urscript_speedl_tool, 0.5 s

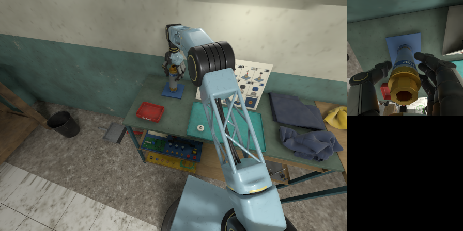R 1 641 819, -1 100 -1, 91 0 -41, 68, tips 0 -46 176, 30 31 178, 0 45 178, -30 31 178. Camera 791, 0 81 59, 100 0 0

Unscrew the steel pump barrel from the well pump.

speedl(in_tool([0.001, 0.000, 0.000, 0.00, 0.00, 0.07]), a=5)
rq_move(161)
set_thumb([0.000, 0.017, 0.002])
set_index([0.000, -0.018, -0.003])
set_middle([0.000, -0.011, 0.002])
set_ring([0.000, -0.017, -0.003])
